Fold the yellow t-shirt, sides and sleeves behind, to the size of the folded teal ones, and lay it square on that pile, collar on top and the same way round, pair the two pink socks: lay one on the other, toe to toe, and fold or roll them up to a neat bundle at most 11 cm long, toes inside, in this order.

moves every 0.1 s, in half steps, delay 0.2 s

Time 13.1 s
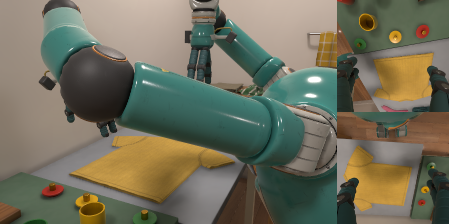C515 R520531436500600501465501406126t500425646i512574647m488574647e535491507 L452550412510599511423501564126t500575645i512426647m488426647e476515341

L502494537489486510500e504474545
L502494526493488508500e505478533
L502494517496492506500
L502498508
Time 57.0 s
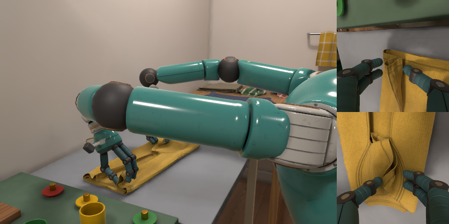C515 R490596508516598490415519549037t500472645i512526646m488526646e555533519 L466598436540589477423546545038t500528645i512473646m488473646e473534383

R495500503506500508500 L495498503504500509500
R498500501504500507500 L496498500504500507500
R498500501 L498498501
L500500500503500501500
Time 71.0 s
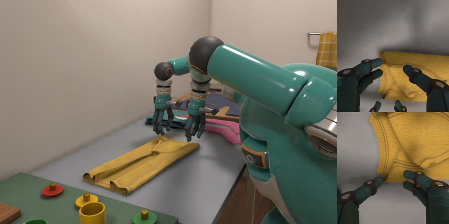C515 R493594530500600500444500417038t500472645i512527646m488526646e553527575 L522594508491599510444503417038t500528645i512473647m488473646e522514431

R498522501 L503522501
R498518501 L500518500
R500512500 L501512502
R500506500 L501506502
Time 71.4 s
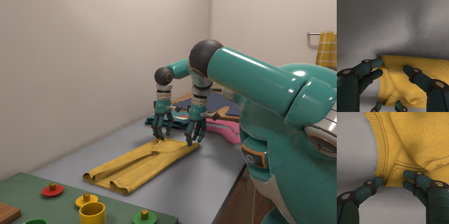C515 R492599530500600500444500417038t500472645i512527646m488526646e552527575 L523599509490599511444503417038t500528645i512473647m488473646e522516432

hold
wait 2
R500502500 L500502500
R500504500 L500506500
R500506500 L500508500
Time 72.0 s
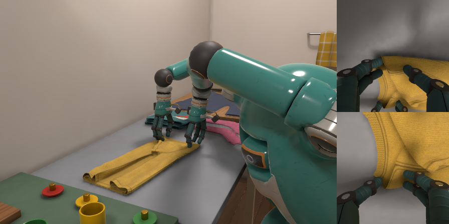C515 R492600530500600500444500417038t500472645i512527646m488526646e552527575 L523600509490599511444503417038t500528645i512473647m488473646e522517433

R500506500 L498506501
R500504500 L498506501
R500504500 L500506500
R500504500m500501501 L500506500
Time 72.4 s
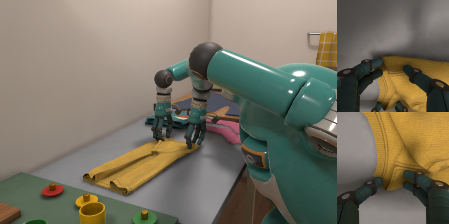C515 R492601530500600500444500417038t500472645i512527646m488526646e551527574 L523601509490599511444503417038t500528645i512473647m488473646e522517433

R500504500 L500506500
L498506501
L498506501
R500506500m500502501
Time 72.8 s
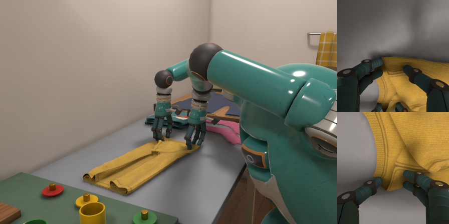C515 R492601530500600500444500417037t500472645i512527646m488526646e551527574 L523602509490599511444503417037t500528645i512473647m488473646e522518433

Lt500501501
Ri500500501
R501504502
hold
Rm500503501 Lt500502501
hold
Ri500501500
Rt500504500i500495500m500497501 Lt500497500i500504500m500503500
R498506496i500494500m500496500 L497506499t500495500i500505500m500504500
R497506495t500504500m500495500 L496506495
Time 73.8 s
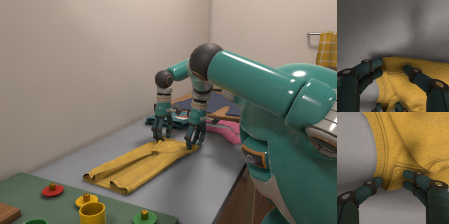C515 R492601530499600500444500417038t500472645i512527647m488527646e552527574 L523602509490599510444503417037t500528645i512473647m488473646e522518434

R496504493t500504500i500494500m500495500 L495506494t500495500i500505500m500504500
R496504493t500504501i500494500m500496501 L495506494t500495500i500505500m500504500
R495506494t500504500i500495500m500496501 L495506494t500496500i500505500m500504500
R496506495t500505500i500495500m500496501 L494506492t500496500i500505500m500504500
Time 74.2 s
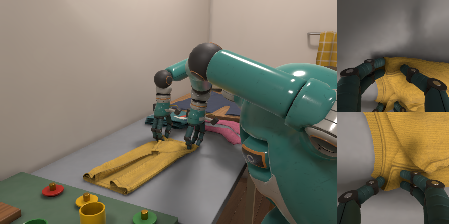C515 R491601529499600500444500417026t500477645i512520647m488520646e550527574 L522602508490599510444503417027t500522645i512478647m488478646e522518433

R497506495t500506500i500495500m500496501 L494506492t500496500i500505500m500504500
R496506493i500495500m500496501 L494506492t500497501i500505500m500504500
R496506493t500505500i500495500m500496501 L494506492t500497501i500505500m500504500
R495504494t500506500i500496501m500496501 L494506492t500497501i500505500m500504500
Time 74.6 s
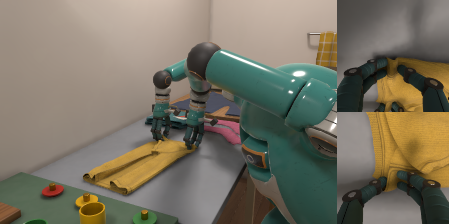C515 R490601527499600500444500417015t500482646i512514646m488514646e548526574 L521602506490599511444503417017t500516644i512483646m488482646e520517431

Rt500506500i500496501m500497501 Lt500497501i500505500m500504500
R499506498t500506499i500495500m500496500 Lt500497501i500505500m500504500
Rt500507500i500494500m500496501 Lt500496501i500506500m500504501
Rt500507499i500494499m500496500 Lt500496500m500505500
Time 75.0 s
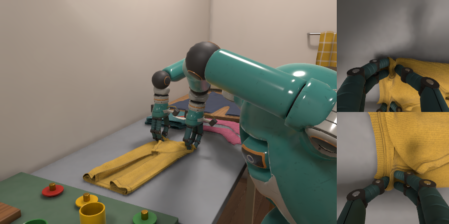C515 R490601526500600500444500417005t500487646i512510647m488508646e546526574 L520602505490599511444504417008t500511645i512487647m488486646e520517430

Rt500502499i500494499m500496500 Lt500495500i500507499m500505500
Ri500498499m500494499 Lt500500499i500502499m500507499
R501506502t500510496i500494497m500495498 L499506498m500507499
Rt500521490i500486493m500488494 Lt500500499m500507499
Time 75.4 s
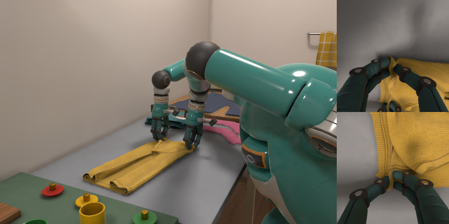C515 R490601526499600500444500417001t500488647i512507647m488506647e546526574 L520602505490599511444504417004t500509646i512488648m488489647e520517430

Rt500530483i500479489m500481489 Lm500507499
Rt500531481i500477488m500478488 Lt500499500m500507499
Lm500505499
Lt500489495i500510496m500511495
R501504502 Lt500479489i500518492m500519490
R499500498 L497502495t500471483i500524488m500525486
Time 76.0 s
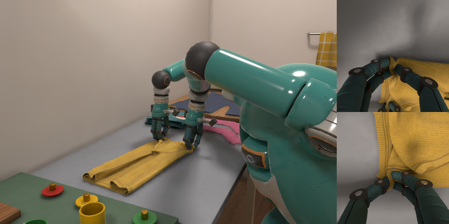C515 R490601526499600500444500417000t500491646i512505646m488505646e546526574 L520602505490599511444504417004t500511646i512488647m488493648e520517430

R495494494 L496494491t500473483
R490488489 L492486484501500497500t500474484
R488482484502500499500 L488480481
R485474478 L486474476
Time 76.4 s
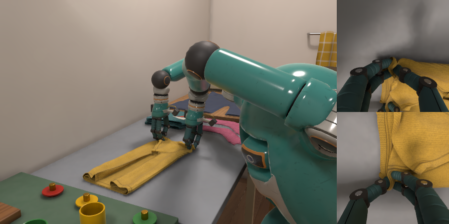C515 R489600525500600500444500417000t500491646i512505646m488505646e545526573 L520602505490599511444503417000t500508644i512492646m488494647e519516429

R482468473501500497500 L484468472502500499500
R478462469503500496500 L481462467
R474460466 L477458462501500497500
R473458462504500498500 L473456460503500496500
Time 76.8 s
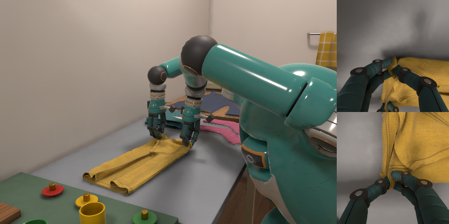C515 R486595521501600501444501417000t500491646i512504646m488505646e540525572 L517596500491599512444505417000t500507644i512492646m488494647e516513423

R473458462504500498500 L475458459503500496500
R473460462504500498500 L475458459503500496500
R473460462503500496500 L475458459
R472454460505500497500 L473454458503500496500
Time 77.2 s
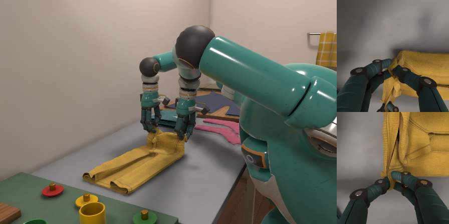C515 R481586513503600503444504417000t500491646i512504646m488505646e529523568 L511587491493599514444508417000t500507644i512492646m488494647e513507412

R471452459505500497500 L473452458503500496500
R471452459505500497500 L473450458503500496500
R469452460e455476458 L473452458503500496500
R469456460504500498500e458474456 L472456456505500496500
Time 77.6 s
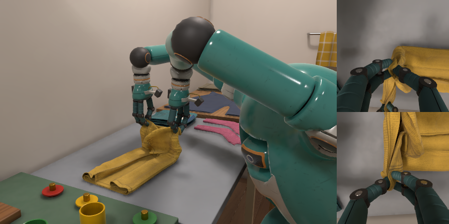C515 R475576504505600506444508417000t500491646i512504646m488505646e517520561 L506577483495598517444511418000t500507644i512492646m488494647e510504400

R469460460505500497500 L472462456505500497500
R472472460505500497500 L473472458505500497500
R472484460505500497500 L475482459505500496500
R473498462505500497500 L475496459503500496500
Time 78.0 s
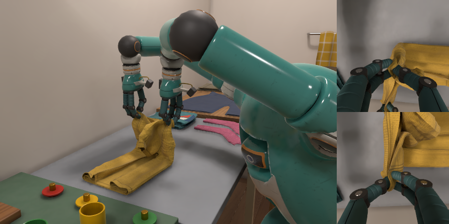C515 R469567495507599509444511418000t500491646i512504646m488505646e508515552 L499568474497598520444515418000t500507644i512492646m488494647e509502388

R475510463505500497500 L474510461503500496500
R475520463505500497500 L475522463505500496500
R473530464505500497500 L477530462505500496500
R474536466505500497500 L477538462505500497500
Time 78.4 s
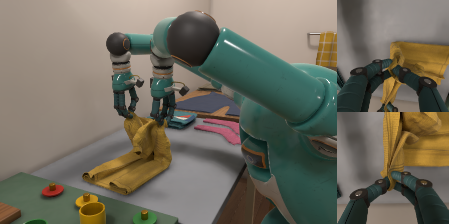C515 R463565487509599513445516418000t500491646i512504646m488505646e499514542 L494566465499597523445519419000t500507644i512492646m488494647e508504379

R477540467505500497500 L478542464505500497500
R477542467505498497500e472510456 L478544464505500496500
R475544468505498497500e473510453 L478544464505500496500
R475540468505500497500 L478540464505500496500
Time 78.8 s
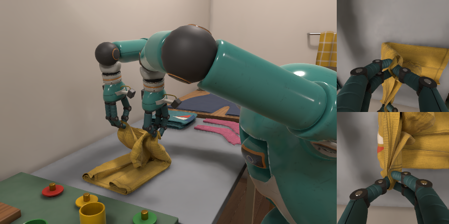C515 R458573479512598517445521419000t500491646i512504646m488505646e492516533 L489573458502596527445524420000t500507644i512492646m488494647e506510370

R477538467505500497500 L477538462505500497500
R476534465505500497500 L475538463505500497500
R476536465505500497500 L477538462505500496500
R475534468505500497500 L478536464505500496500
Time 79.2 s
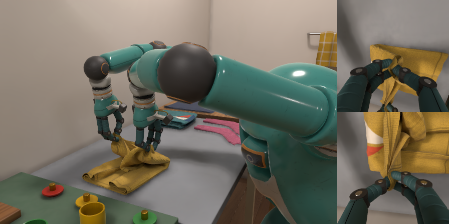C515 R453581472515597521446525420000t500491646i512504646m488505646e486519523 L484582451505595531446529421000t500507644i512492646m488494647e505517362

R476534469505500497500 L479536466505500496500
R480532472505500497500 L481534469505500496500
R481528476505500497500 L484530472505500497500
R484524481504498498500 L487524478504500498500
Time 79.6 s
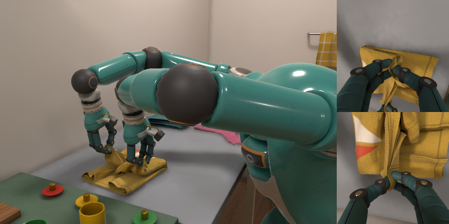C515 R448589465518595524447530421000t500491646i512504646m488505646e482524511 L479590443507593535447533422000t500507644i512492646m488494647e504524355

R488520484504498498500 L488520481
R490514489 L491516487501500497500
R492510493 L495512489
R494504496 L497506495
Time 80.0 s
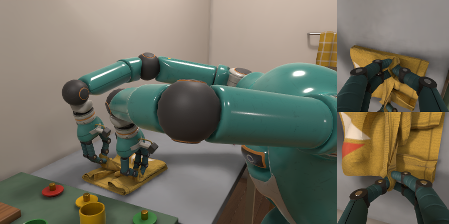C515 R445594460520594527448534422000t500491646i512504646m488505646e480529503 L476595438509592537447536423000t500507644i512492646m488494647e505528352

R497502499501500502500 L499502498500500500500
hold
hold
R499498503
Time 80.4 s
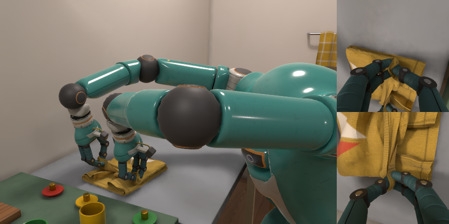C515 R444596459520594528448534422000t500491646i512504646m488505646e479530501 L475596437510592538448537423000t500507644i512492646m488494647e505530351

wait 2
R497498499 L500500500502500499500
R496498495502500499500
R493500490504500498500 L499502498503498496500
R491500491504500498500 L498502496503498496500
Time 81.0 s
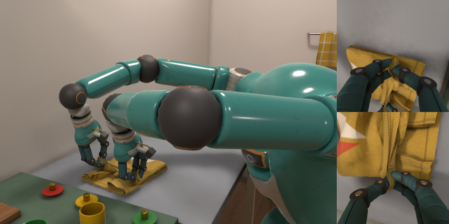C515 R444596458520594528448535422000t500491646i512504646m488505646e479530500 L475596437510591539448538424000t500507644i512492646m488494647e505530350

R491500491504500498500 L497504495504500498500
R491498491504500498500 L498502496504500498500
R492500488504500498500 L498502496503500496500
R490500489504500500500 L498502496503500496500
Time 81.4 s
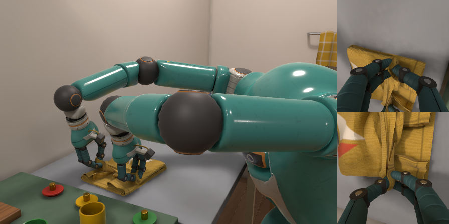C515 R443596456522593531448538423000t500491646i512504646m488505646e479531496 L474597437511590542449541425000t500507644i512492646m488494647e505531349

R491500491504498500500
R494498492 L499502498502500499500
R496498497 L499502498502500499500
R498498501500500500500
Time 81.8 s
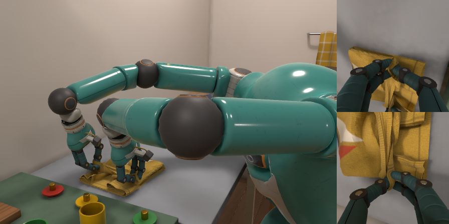C515 R441596454523591533449540424000t500491646i512504646m488505646e479533490 L474597436512589543449543425000t500507644i512492646m488494647e505533348

hold
L501500502
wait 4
R498498501498500501500t500522487i500487492m500486492 L501500502497500499500t500483490i500514492m500517490
R498498501496500502500t500502495i500505498m500504498 L501500502496500500500t500502498i500498498m500498497
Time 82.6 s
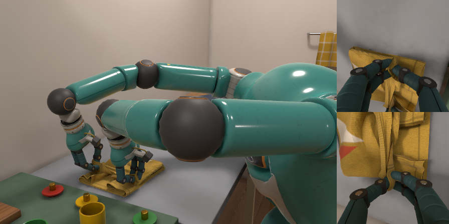C515 R441596454523591534449541424000t500491646i512504646m488505646e479533489 L474597436513589544450544426000t500507644i512492646m488494647e506533348

R498498501495500503500t500484499i500521500m500520500 L501500502495500503500t500519501i500483500m500482499
R500498500495500504500t500479500i500524501m500523501e501488515 L500500500493500504500t500523503i500481501m500479500
R500498500494500505500t500477502i500522502m500521502e500484518 L498498501493500504500t500523503i500481501m500477501
R500498500493500504500t500489501i500510501m500510501 L498498501494500505500t500510501i500491500m500489500
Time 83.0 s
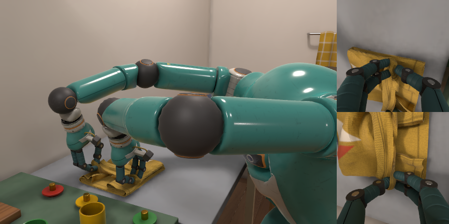C515 R441596454521593531448538423011t500485644i512514645m488514645e479533490 L474597436512590541449541424014t500516644i512484646m488486646e505532349

R499498498493500504500t500497500 L497496499494500505500t500502500i500497500m500497500
R497500495491500504500t500501500 L496498495491500504500
R496498493492500506500 L495498494492500506500i500501500
R496498493490500507500i500499500 L495498494492500506500
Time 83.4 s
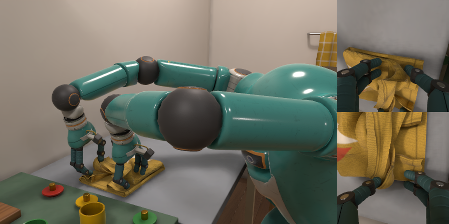C515 R441596453518595527447532422042t500470645i512529647m488528647e479530493 L473597436509593537448536422042t500530646i512471646m488471647e505530350

R496498491490500507500 L494498492490500507500
R493498490489500505500 L494498492488500508500
R493498490489500505500 L494496492490500507500
R493498490490500507500 L495498494491500504500
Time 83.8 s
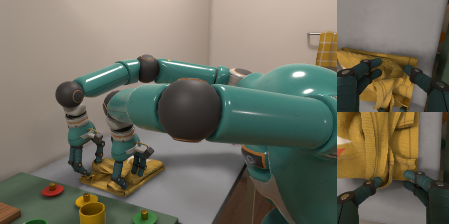C515 R440596451513597520446524420040t500471645i512528647m488528647e479529497 L472597434504595530446528420041t500530646i512472646m488472647e505528352

R496500493494500505500 L496500495493500504500
L498500496
hold
hold
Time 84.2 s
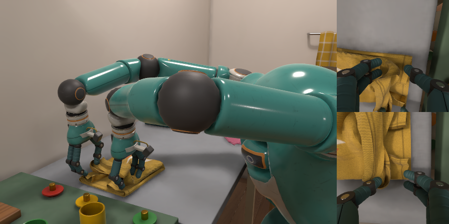C515 R438595449509598515445517418040t500471645i512528647m488528647e479529500 L471596432500597525446521419041t500530646i512472646m488472647e505525353

hold
R497498499
R496496495498500501500
R494492492496500502500
R493490490496500502500
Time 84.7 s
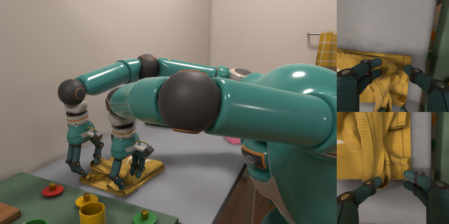C515 R438595449510598515445517418040t500471645i512528647m488528647e479529500 L471596432500597525446521419041t500530646i512472646m488472647e505525353

R493488490495500503500
R494488492495500503500
R494486496495500503500
R495484498495500504500
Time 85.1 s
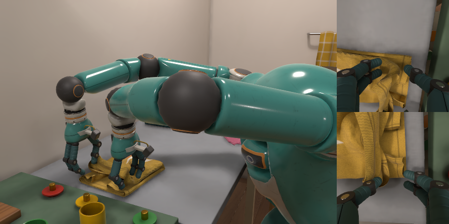C515 R437593447508599512445514418040t500471645i512528647m488528647e479529499 L471596432500597525446521419041t500530646i512472646m488472647e505525353

R495484503495500504500
R492484506495500503500
R489482510493500504500
R486480513493500504500
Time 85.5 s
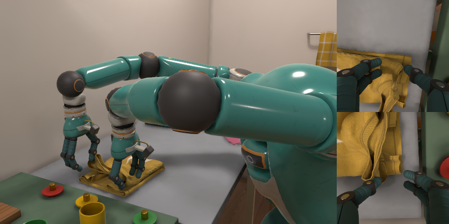C515 R435590447505600508444510418040t500471645i512528647m488528647e480527501 L471596432500597525446521419041t500530646i512472646m488472647e505525353

R485480519494500505500
R481480520494500505500
R486482516493500504500
R490488512
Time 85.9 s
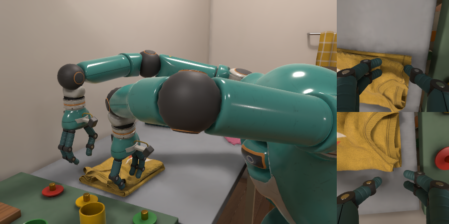C515 R433586450502600503444504417040t500471645i512528647m488528647e480526505 L471596432500597525446521419041t500530646i512472646m488472647e505525353

R495494507498500501500
hold
hold
hold
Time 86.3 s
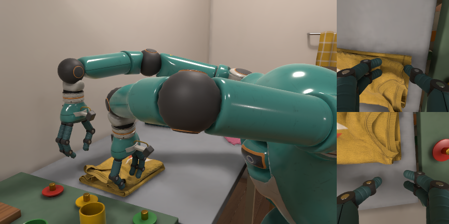C515 R430583452501600500444500417040t500471645i512528647m488528647e481525508 L471596432500597525446521419041t500530646i512472646m488472647e505525353

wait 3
R502502499t500499500i500501500m500501500 Lt500501500i500499500m500499500
R506504499t500494500i500506500m500506500 L500498500499500503500t500506500i500494500m500494500
R511506499502500499500 L501496502497500504500
R519510497e503492505 L501492502495500504500
R526514494502500499500 L502492504495500507500
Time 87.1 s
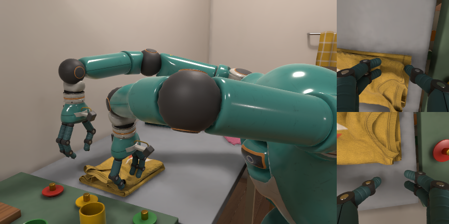C515 R431584452500600500444500417045t500468645i512530647m488531647e481525508 L471596432499597524445520419046t500532646i512469646m488469647e505525353

R528514493502500499500 L504492503495500509500
R527516496504500498500 L504496503496500506500
R522518496 L501496502496500506500
R518518496502500499500 L501498502495500504500
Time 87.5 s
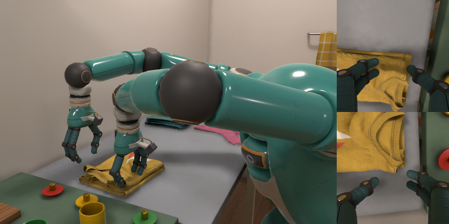C515 R436587451501600502444502417051t500465645i512533646m488534647e481524510 L471595433495598521444515418052t500535646i512466646m488466647e505522354

R514518497 L502498504495500504500
R512518496 L504500503e500490509
R508520498 L504502503496500502500e500490509
R506518499 L502506504496500502500e498494510
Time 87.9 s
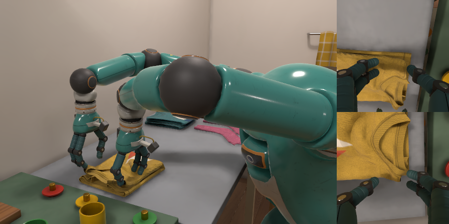C515 R440590450501600503444503417052t500465645i512534646m488534647e481525511 L472594433491598518444510418052t500535646i512466646m488466647e505520356

R504518498 L501508502
R504520498 L501510502499500503500
R504522498 L501512502
R502518499 L501512502498500501500
